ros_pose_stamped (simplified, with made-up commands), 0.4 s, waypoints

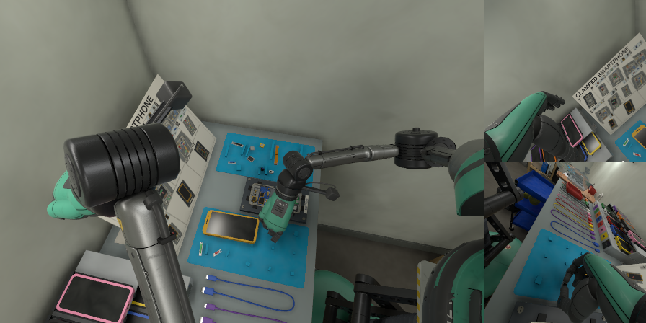R 377 -153 868, -1 -8 -100, 14 99 -8, 0, tips 18 34 106, 19 56 108, 6 43 68, -10 40 61, -21 39 55. L 603 40 1253, 0 0 -100, -100 0 0, 96, tips 15 12 123, 21 -106 124, 4 -106 125, -13 -107 122, -28 -104 102. Base. Camera 377 127 1617, 20 -51 -84, -94 -35 -1
right_pose: {position: {x: 0.3766, y: -0.1527, z: 0.8684}, orientation: {x: -0.072, y: -0.997, z: 0.039, w: 0.003}}
right_gripper: {position: 0.0004}
right_thumb: {thumb_x: 0.0177, thumb_y: 0.0345, thumb_z: 0.1059}
right_index: {index_x: 0.0190, index_y: 0.0565, index_z: 0.1083}
right_middle: {middle_x: 0.0060, middle_y: 0.0433, middle_z: 0.0680}
right_ring: {ring_x: -0.0095, ring_y: 0.0401, ring_z: 0.0605}
right_little: {little_x: -0.0213, little_y: 0.0395, little_z: 0.0551}
left_pose: {position: {x: 0.6033, y: 0.0400, z: 1.2532}, orientation: {x: 0.707, y: -0.707, z: -0.001, w: 0.001}}
left_gripper: {position: 0.0960}
left_thumb: {thumb_x: 0.0151, thumb_y: 0.0120, thumb_z: 0.1231}
left_index: {index_x: 0.0211, index_y: -0.1057, index_z: 0.1242}
left_middle: {middle_x: 0.0040, middle_y: -0.1062, middle_z: 0.1253}
left_ring: {ring_x: -0.0125, ring_y: -0.1069, ring_z: 0.1215}
left_little: {little_x: -0.0281, little_y: -0.1044, little_z: 0.1022}
base: {forward: 0.0000, left: 0.0000, turn_left: 0.000}

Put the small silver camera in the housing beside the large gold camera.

right_pose: {position: {x: 0.4081, y: -0.1778, z: 0.8920}, orientation: {x: -0.268, y: -0.963, z: 0.025, w: 0.011}}
right_gripper: {position: 0.0000}
right_thumb: {thumb_x: 0.0177, thumb_y: 0.0378, thumb_z: 0.1047}
right_index: {index_x: 0.0195, index_y: 0.0513, index_z: 0.1053}
right_middle: {middle_x: 0.0060, middle_y: 0.0438, middle_z: 0.0650}
right_ring: {ring_x: -0.0101, ring_y: 0.0407, ring_z: 0.0585}
right_little: {little_x: -0.0206, little_y: 0.0408, little_z: 0.0528}
left_pose: {position: {x: 0.6033, y: 0.0398, z: 1.2532}, orientation: {x: 0.707, y: -0.707, z: -0.002, w: 0.001}}
base: {forward: -0.0001, left: 0.0000, turn_left: 0.000}
